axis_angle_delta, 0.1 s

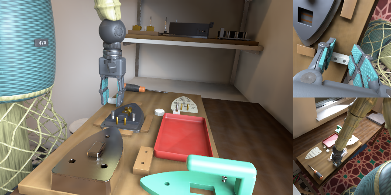R 469 27 42, 1 -1 -100, -99 -17 -1, 41. Camera 798 -593 280, -29 90 -31, 94 32 5

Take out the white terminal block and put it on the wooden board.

position: 0.0 0.0 -0.1; gripper: 5.5
